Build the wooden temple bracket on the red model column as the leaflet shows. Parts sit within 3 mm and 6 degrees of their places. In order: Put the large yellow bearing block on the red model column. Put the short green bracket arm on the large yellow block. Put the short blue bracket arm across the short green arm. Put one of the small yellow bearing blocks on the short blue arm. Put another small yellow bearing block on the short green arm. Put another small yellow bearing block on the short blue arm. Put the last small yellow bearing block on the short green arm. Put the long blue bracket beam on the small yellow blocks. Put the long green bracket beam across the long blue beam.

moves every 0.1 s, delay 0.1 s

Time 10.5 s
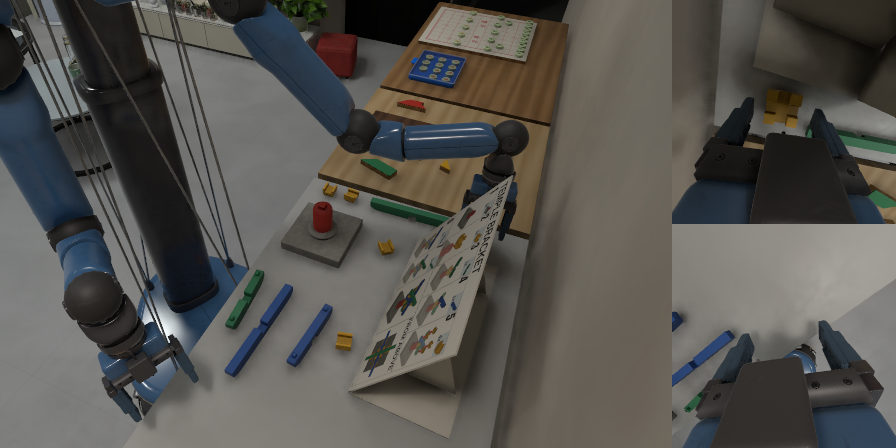C546 R431698337527594479421509439094e374675410 L588700437492597477405500532082e515652468

L501522501
L501514500
L500507500
hold
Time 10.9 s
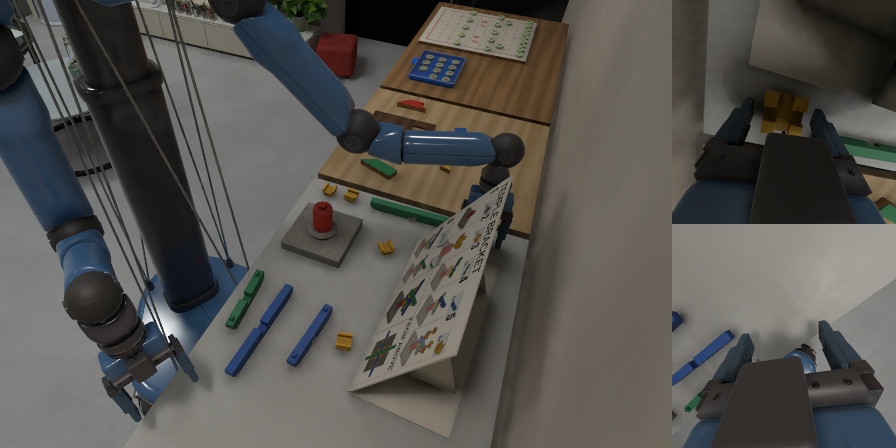C546 R431698337527594479421509439094e374675410 L588708437492597477405500532082e515652468

L499500501
hold
R500500500 L500500500501500500461
hold
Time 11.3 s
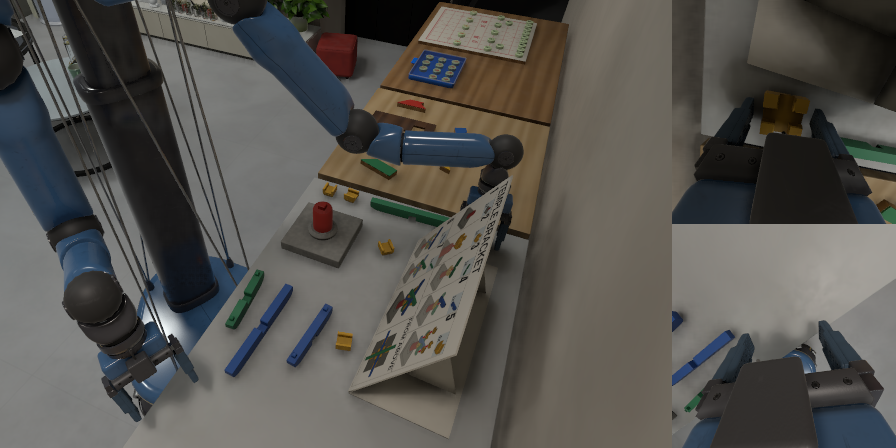C546 R431698337527594479421509439094e374675410 L588709437492597477405500532082e514652468

hold
hold
hold
hold
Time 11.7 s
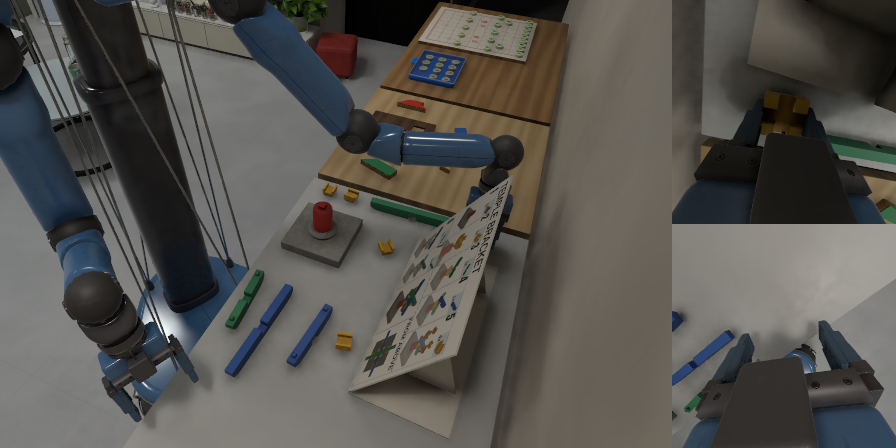C546 R431698337527594479421509439094e374675410 L588709437492597477405500532054e515652468

L500498500
L500489500
L498478502499501499500
L492469511499502496500
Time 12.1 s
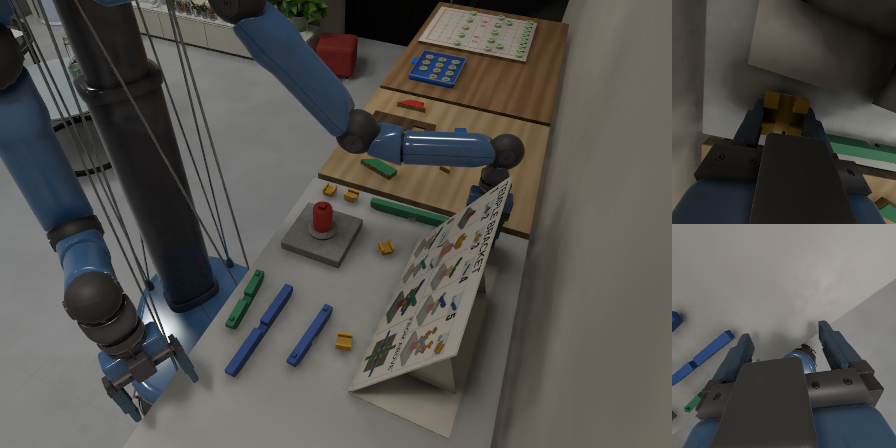C546 R431698337527594479421509439094e374675410 L588708437492597477405500532054e515652468

L483466520499503492500
L472471524498503489500
L463477525498504487500
L456484520498504486500
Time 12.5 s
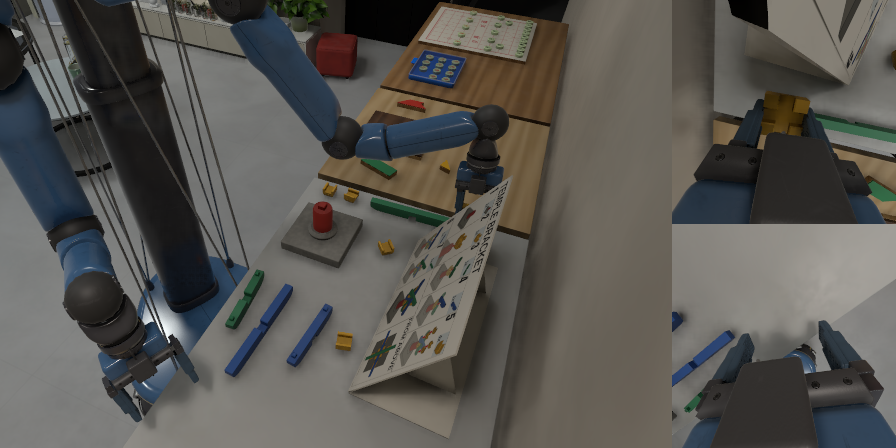C546 R431698337527594479421509439094e374675410 L581694444503597476407512535054e504661472

L452491512498504486500
L450497501499505488500
L450501490499505490500
L453505477499506493500
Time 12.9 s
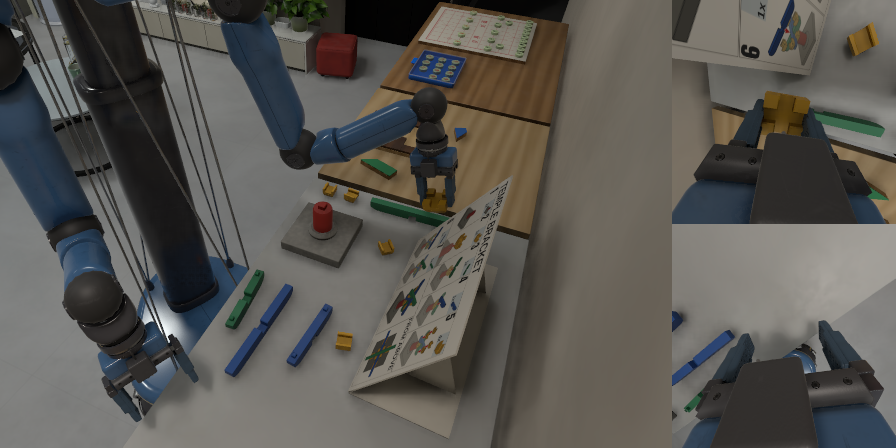C546 R431698337527594479421509439094e374675410 L560689449522594473414531540054e478672477

L458508467500506496500
L465509460502506499500
L470509456503507500500
L475508455504507501500
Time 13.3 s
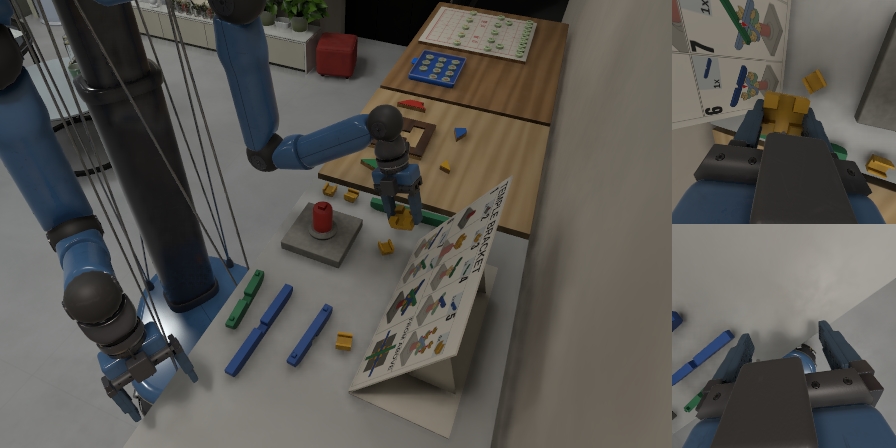C546 R431698337527594479421509439094e374675410 L542692435526592472420537548054e461675479

L480507456505507500500
L484504465504507498500
L487501476503507497500
L492499487502504498500
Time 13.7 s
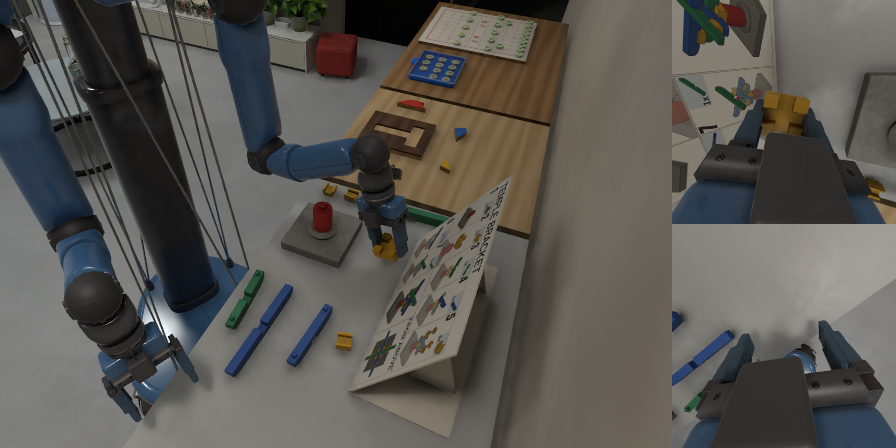C546 R431698337527594479421509439094e374675410 L533695417524594477426534559054e462675476

hold
L500500500
hold
hold
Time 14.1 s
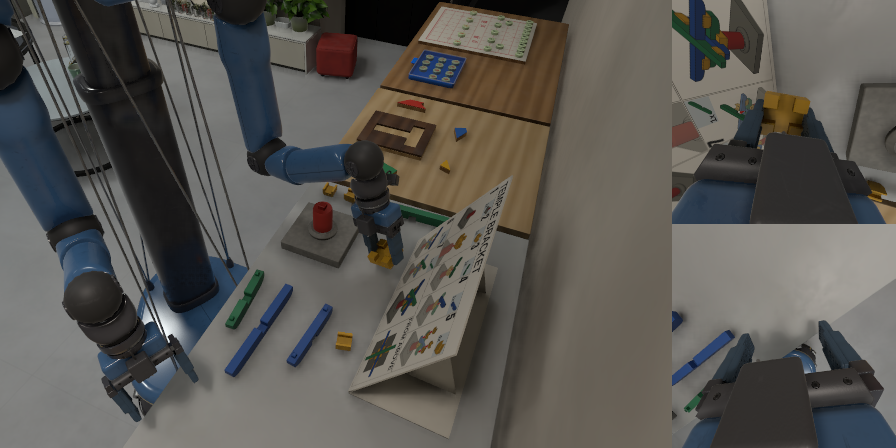C546 R431698337527594479421509439094e374675410 L531695413525594477429534562054e463674475

R500498500 L500497500
R500493500e500494500 L500493500e499494501
R500488500e500487500 L500488500e499487501
R500484500e500483501 L500484501e499483501
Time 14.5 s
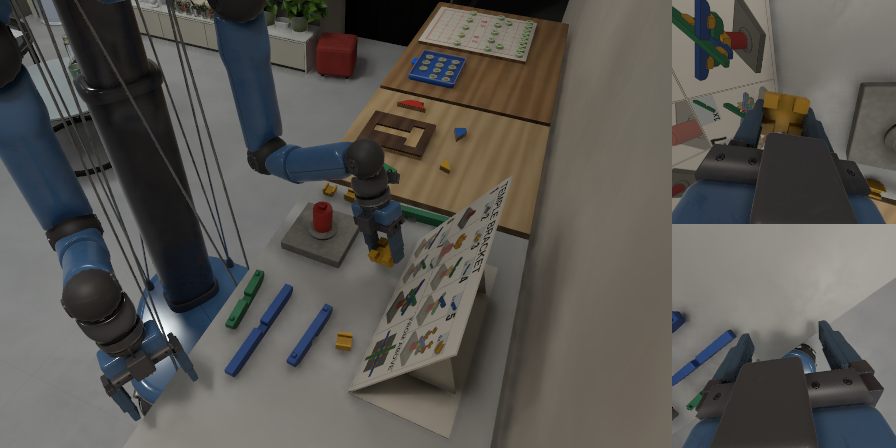C546 R431696337527594479421509439094e374674410 L531693413525594477429534562054e463674475

R499480501e500481500 L500480501e499481500
R500475500e501479499 L500476500e501479499
R500474500e501479498 L500473500e501479499
R500478500e500480499 L499476500e500480500
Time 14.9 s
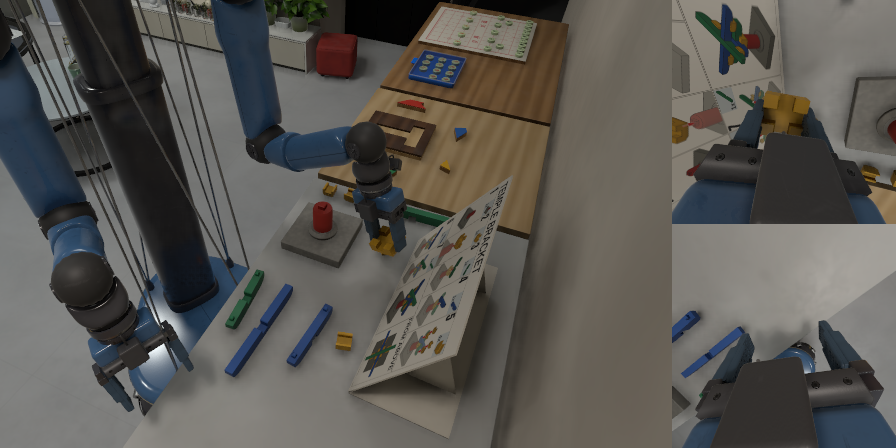C546 R431686337527594479421509439094e374665410 L531683413525594477429534562054e463665474

R500480500e500480500 L500480500e500480500
R500480501e500480500 L500481500e499480501
R500479501e500480500 L500479500e500480500
R499481500e500480501 L500480500e499480501
